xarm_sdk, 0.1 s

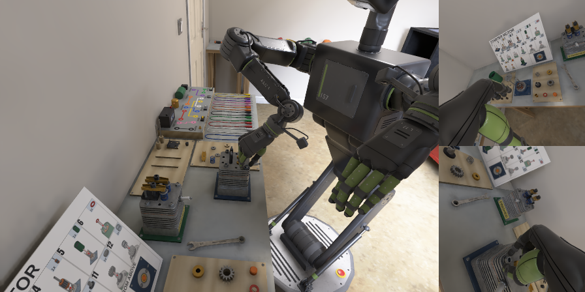R 406 -18 134, 2 -26 -96, 100 0 2, 8, tips 15 32 124, 15 64 126, 7 45 63, -10 42 56, -22 42 51. L 405 345 339, 0 0 -100, -100 0 0, 96, tips 15 12 123, 21 -106 124, 4 -106 125, -13 -107 122, -28 -104 102. Base. Camera 780 530 652, -36 -74 -56, -90 43 2
right.set_servo_cartesian([406.5, -17.6, 134.0, 179.0, 15.2, 89.8])
right.set_gripper_position(68)
right.move_thumb(14.7, 31.7, 124.2)
right.move_index(15.5, 63.6, 125.8)
right.move_middle(6.8, 45.0, 63.0)
right.move_ring(-10.3, 41.8, 56.2)
right.move_little(-21.9, 41.6, 51.4)
left.set_servo_cartesian([404.6, 344.7, 338.9, 179.9, -0.2, -89.9])
left.set_gripper_position(850)
left.move_thumb(15.0, 12.0, 123.1)
left.move_index(21.1, -105.7, 124.2)
left.move_middle(4.0, -106.2, 125.3)
left.move_ring(-12.6, -106.9, 121.5)
left.move_little(-28.2, -104.4, 102.2)
base.move(0.0, 0.0, 0.0)

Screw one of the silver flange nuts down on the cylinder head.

right.set_servo_cartesian([405.9, -19.0, 133.9, 179.1, 15.2, 117.3])
right.set_gripper_position(75)
right.move_thumb(14.8, 30.5, 124.2)
right.move_index(15.5, 62.8, 125.5)
right.move_middle(6.8, 44.0, 71.0)
right.move_ring(-10.3, 40.8, 63.2)
right.move_little(-20.9, 39.7, 57.4)
left.set_servo_cartesian([404.7, 344.5, 338.8, 179.8, -0.1, -90.0])
